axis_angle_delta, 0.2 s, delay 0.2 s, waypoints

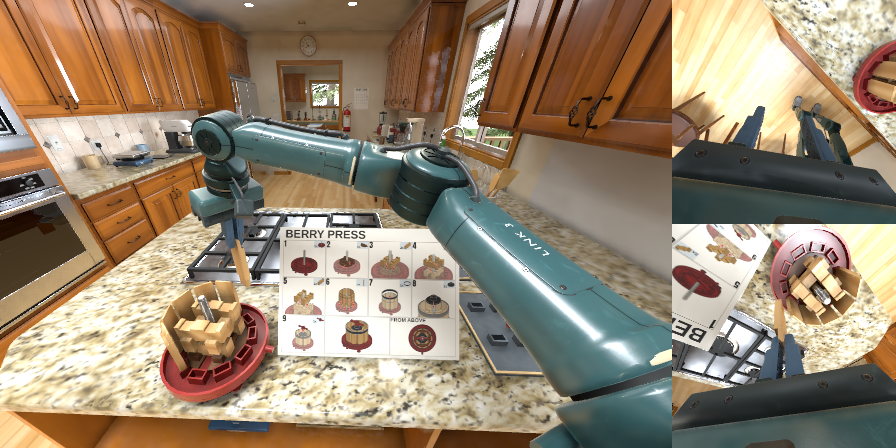R 546 48 280, 21 13 -97, -52 86 0, 6. L 377 425 270, -1 2 -100, 15 -99 -2, 52. Base. Camera 116 -28 526, 83 -28 -48, -31 -95 0

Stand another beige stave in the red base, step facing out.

right position: 0.1 0.7 -4.6; rotation: 0.22 -0.39 -0.90 0.6; gripper: 0.0
left position: 0.0 0.0 0.0
base: 0.0 0.0 0.0
